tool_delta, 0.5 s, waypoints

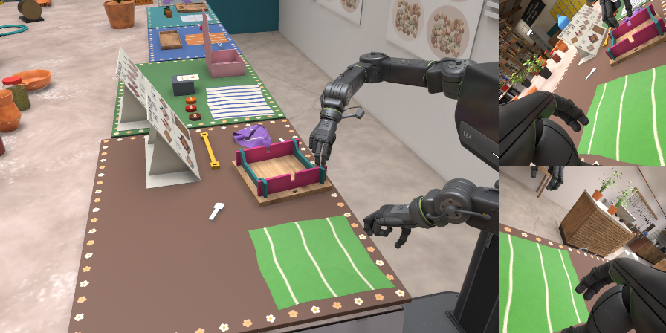R 207 646 1089, -6 99 -13, -48 -14 -86, 43, tips 12 12 105, 20 67 106, 5 67 106, -8 34 56, -18 33 50. L 290 642 736, -12 99 10, 80 15 -58, 49, tips 13 -8 105, 20 -70 105, 5 -70 105, -8 -34 55, -19 -34 49. Base. Camera 851, -1 52 85, 100 2 0

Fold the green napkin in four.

R458580660516495562508t500496499i500504500m500504500r500500499l500500500 L469421642485494434501t500500500i500500500m500500500r500500499l500500499
